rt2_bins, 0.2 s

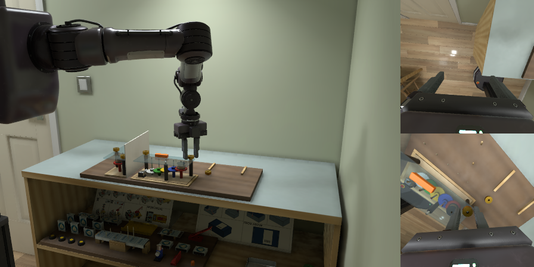R 455 -393 106, 0 0 -100, 71 -70 0, 32. L 480 420 290, 0 0 -100, 0 -100 0, 110. Base. Camera -648 -799 497, 92 31 -25, 32 -95 0

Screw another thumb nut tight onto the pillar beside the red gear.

0 128 128 128 128 128 128 211 128 128 128 128 128 128 0 128 128 128
